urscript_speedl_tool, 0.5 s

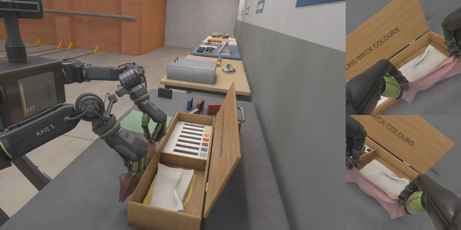R -81 417 567, 0 99 14, 99 2 -14, 0, tips 14 36 124, 20 49 125, 4 50 125, -12 47 122, -28 49 109. L -42 411 726, -4 99 -13, -95 0 30, 0, tips 15 -36 124, 20 -49 125, 4 -52 124, -12 -47 122, -28 -49 109. Base. Camera 1357, 3 39 92, 100 -7 0

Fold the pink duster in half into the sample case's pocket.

speedl(in_tool([-0.013, 0.084, 0.042, 0.00, 0.00, 0.00]), a=5) # right
rq_move(255) # right
set_thumb([0.000, 0.000, 0.000]) # right
set_index([0.000, 0.000, 0.000]) # right
set_middle([0.000, 0.000, 0.000]) # right
set_ring([0.000, 0.000, 0.000]) # right
set_little([0.000, 0.000, 0.000]) # right
speedl(in_tool([-0.012, -0.084, 0.043, 0.00, 0.00, 0.00]), a=5) # left
rq_move(255) # left
set_thumb([0.000, 0.000, 0.000]) # left
set_index([0.000, 0.000, 0.000]) # left
set_middle([0.000, 0.000, 0.000]) # left
set_ring([0.000, 0.000, 0.000]) # left
set_little([0.000, 0.000, 0.000]) # left
set_base([0.000, 0.000, 0.000])
